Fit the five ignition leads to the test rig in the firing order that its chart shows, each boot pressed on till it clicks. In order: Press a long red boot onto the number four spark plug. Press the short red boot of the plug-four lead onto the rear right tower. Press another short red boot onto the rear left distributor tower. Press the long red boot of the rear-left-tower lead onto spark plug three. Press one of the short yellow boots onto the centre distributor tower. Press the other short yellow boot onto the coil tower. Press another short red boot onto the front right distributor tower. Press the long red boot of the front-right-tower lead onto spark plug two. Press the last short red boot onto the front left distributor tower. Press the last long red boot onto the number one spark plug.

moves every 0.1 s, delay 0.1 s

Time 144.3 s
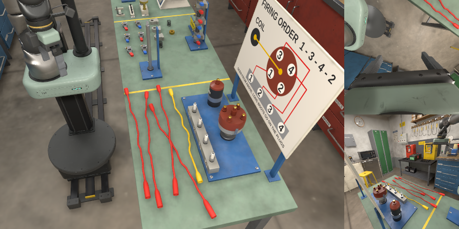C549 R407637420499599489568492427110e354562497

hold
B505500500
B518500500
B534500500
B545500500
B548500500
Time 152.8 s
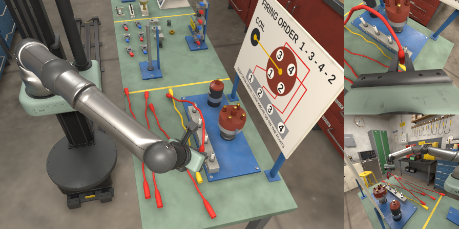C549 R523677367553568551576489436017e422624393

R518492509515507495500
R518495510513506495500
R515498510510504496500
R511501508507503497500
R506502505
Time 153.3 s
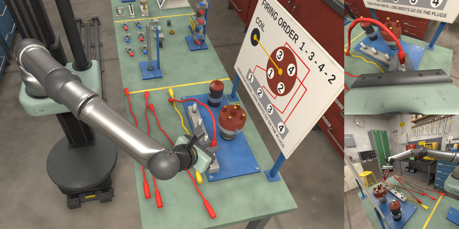C549 R532674372565550558568499426017e423631391

hold
R500499500
R500500500501500500500
R500500500
hold
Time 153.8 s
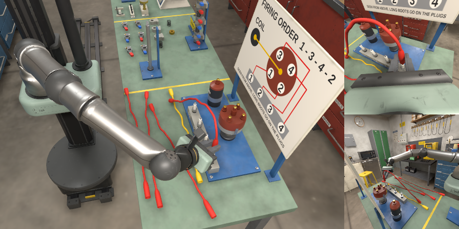C549 R533675372566548559567500426017e423632391

hold
hold
hold
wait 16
R500503500
R499506500500501501500
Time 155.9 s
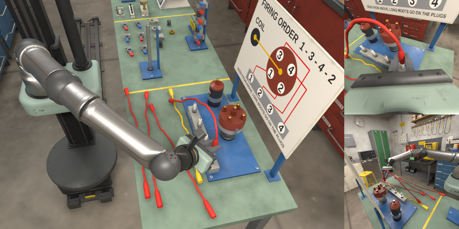C549 R533675372566548559567499426017e423632391

R499509500
R500510500
R500512500e504504501
R500511500
R500511500
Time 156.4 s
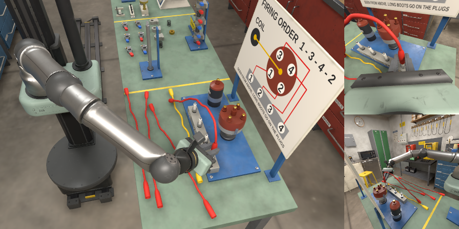C549 R533680372566548558566500425017e423633391

R499515499
R499514499
R499514499
R499516499
R499519499
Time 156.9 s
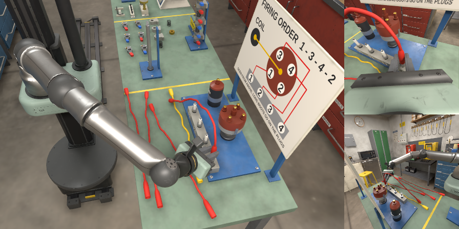C549 R533684372566547558566500425017e424636391

hold
hold
R499508499
R499504499
R499500499
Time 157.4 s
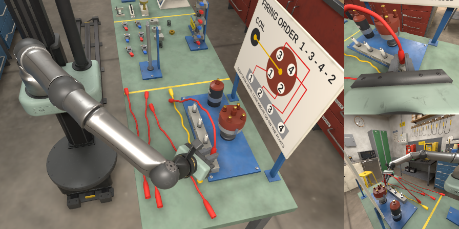C549 R533686372567546558566500425017e424637390

R499497499
R499496499
hold
hold
R500500500
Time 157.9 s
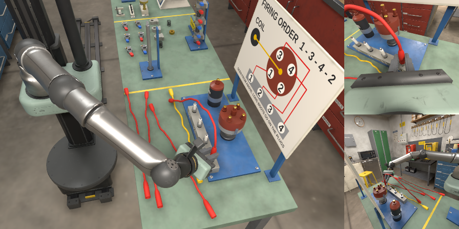C549 R533686372566548558566500425017e424636391

hold
hold
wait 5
R500500500500500500510
R500500500500500500507
hold
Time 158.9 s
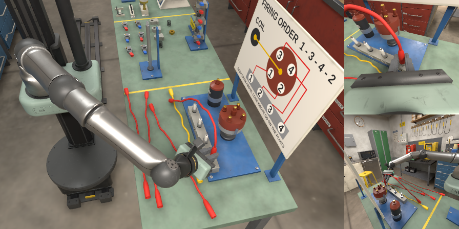C549 R533686372566548558566500425025e424636391

hold
R498499499
R491494494501502502500
R483489488501505504500
R476486488502509507500
R471486493502511510500
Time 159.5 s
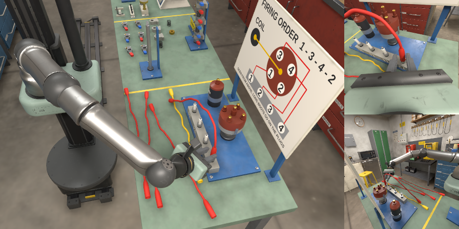C549 R529683370566550556563503423024e421631390

R469487504503512511500
R471490516503513511500
R473493527503514512500
R475495534503513513520
R477498539503513513500
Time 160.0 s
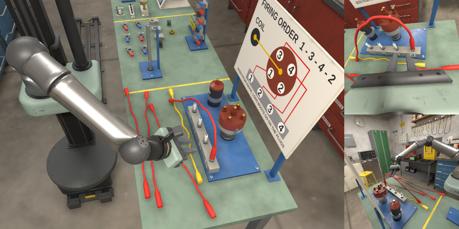C549 R514677375568560543541518410024e406604395

R480499543503513512500
R482499546503513512500
R484500545503513512500
R485501542503513512500
R486502540503513512500
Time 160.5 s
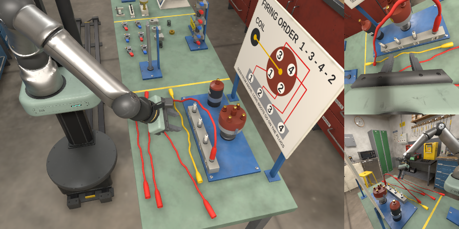C549 R504676399562572530511530405044e400583414

R489503539503513512500
R491504537503513512500
R492505537503513512500
R493507539504513512500
R495510541504513512500
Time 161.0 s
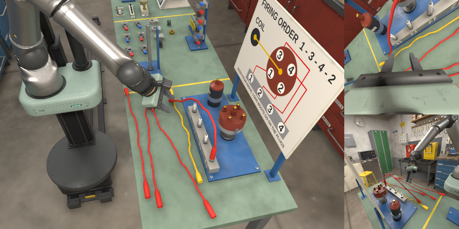C549 R498678420551583521479536409044e402574433

R497513543503514513500
R498515539503514513500
R499516533503514512500
R500516523503514512500
R500515517503513512500
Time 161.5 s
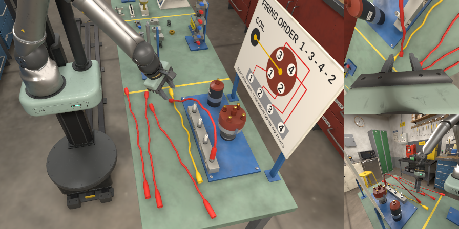C549 R497685441536592516449533421044e409573448

R500512510503512511500e517508516
R499511506502511509500
R500508503502508507500
R500505501501505505500
hold
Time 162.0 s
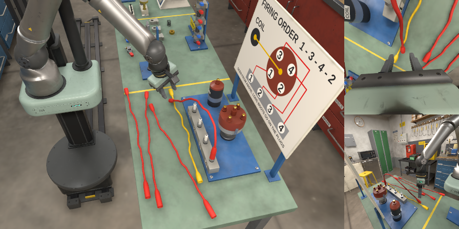C549 R497692447521597515428526436044e418577455

R500501501500501500500
hold
hold
R501509501500500499486
R502517502
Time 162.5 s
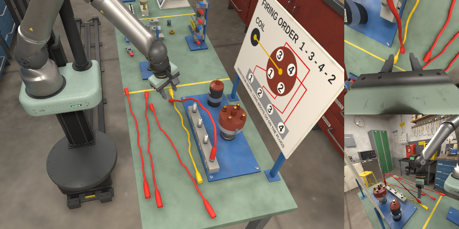C549 R497693447520597515426525438044e419577456

R503520502500500499500
R503517502
R502514502
R502511502
R501507501
